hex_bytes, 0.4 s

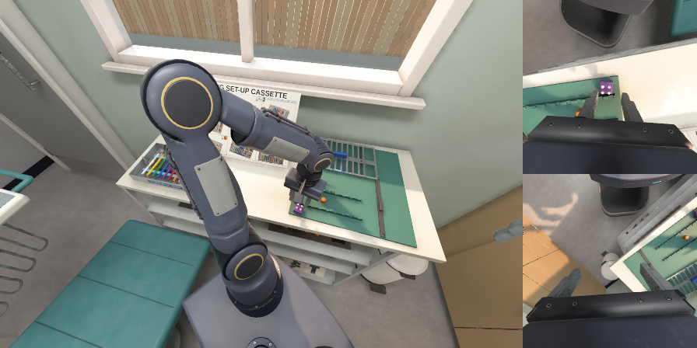R 450 313 68, 0 100 0, -62 0 78, 110. L 126 546 319, -1 100 1, -87 -2 50, 42. Base. Head 52 52. Camera 622, 0 78 62, 100 0 0

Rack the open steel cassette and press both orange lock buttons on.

8007FD80080080080000080479F8848068047B09E2800800800800800
